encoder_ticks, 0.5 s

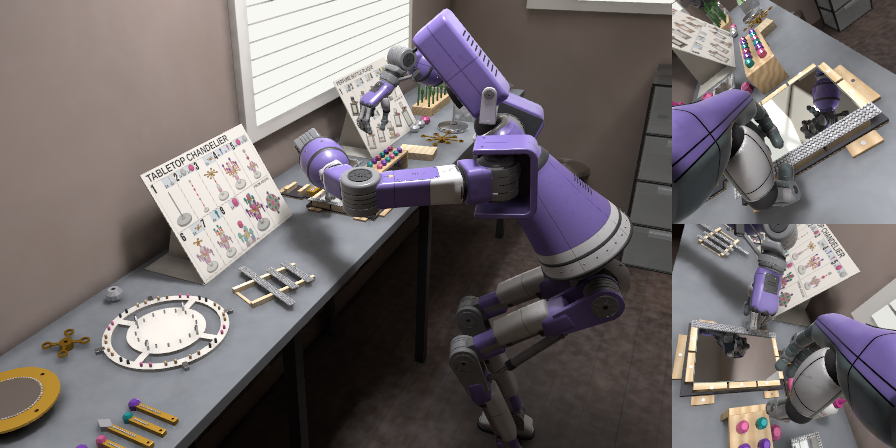R joints 148 74 -83 116 107 -74 1, 471 -231 203, 0 0 -100, 71 70 0, 35, tips 15 22 125, 23 71 125, 6 72 126, -10 40 66. L joints 122 22 -81 77 112 -72 -51, 547 -31 51, 0 0 -100, 22 98 0, 11, tips 17 -28 107, 17 -65 108, 7 -44 72, -10 -41 64. Torso joints 254. Base. Camera 76 1629 827, 25 -86 -45, -97 -26 -3
3730,2889,1099,3364,3270,1201,2056,35,15,22,125,23,71,125,6,72,126,-10,40,66,3434,2301,1126,2930,3324,1234,1464,11,17,-28,107,17,-65,108,7,-44,72,-10,-41,64,254,0,0,2048

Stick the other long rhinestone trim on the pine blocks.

3730,2889,1099,3365,3269,1202,2057,35,15,21,125,23,70,125,6,72,126,-10,40,66,3459,2351,1111,2988,3315,1275,1553,16,17,-25,107,17,-68,108,7,-44,74,-10,-40,66,254,0,0,2048
